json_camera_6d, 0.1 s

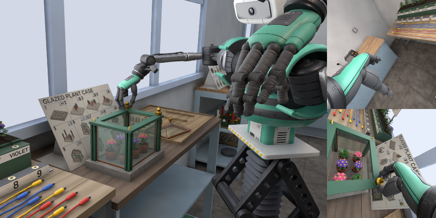R -161 -16 1323, -4 96 27, -87 10 -49, 16, tips 14 32 124, 24 64 125, 6 62 124, -9 40 59, -21 39 54. L 146 -13 450, -4 97 26, 82 -12 57, 96, tips 15 12 123, 21 -106 124, 4 -106 125, -13 -107 122, -28 -104 102. Base. Camera 550, 5 -96 -26
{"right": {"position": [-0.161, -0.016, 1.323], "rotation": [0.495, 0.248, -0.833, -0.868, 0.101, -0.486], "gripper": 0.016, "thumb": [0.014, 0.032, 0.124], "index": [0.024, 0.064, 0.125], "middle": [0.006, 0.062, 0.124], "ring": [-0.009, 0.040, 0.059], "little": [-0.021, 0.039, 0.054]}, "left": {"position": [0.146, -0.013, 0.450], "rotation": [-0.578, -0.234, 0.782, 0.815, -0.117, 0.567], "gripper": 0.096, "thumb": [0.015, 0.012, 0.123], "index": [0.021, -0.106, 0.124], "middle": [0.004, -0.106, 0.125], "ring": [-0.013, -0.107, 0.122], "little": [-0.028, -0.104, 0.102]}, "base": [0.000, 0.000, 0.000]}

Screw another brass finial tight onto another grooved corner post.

{"right": {"position": [-0.161, -0.017, 1.322], "rotation": [0.099, 0.272, -0.957, -0.994, -0.017, -0.107], "gripper": 0.002, "thumb": [0.017, 0.048, 0.118], "index": [0.022, 0.054, 0.122], "middle": [0.006, 0.056, 0.122], "ring": [-0.009, 0.041, 0.058], "little": [-0.021, 0.040, 0.052]}, "left": {"position": [0.146, -0.013, 0.450], "rotation": [-0.578, -0.234, 0.782, 0.815, -0.116, 0.567], "gripper": 0.096, "thumb": [0.015, 0.012, 0.123], "index": [0.021, -0.106, 0.124], "middle": [0.004, -0.106, 0.125], "ring": [-0.013, -0.107, 0.122], "little": [-0.028, -0.104, 0.102]}, "base": [0.000, 0.000, 0.000]}
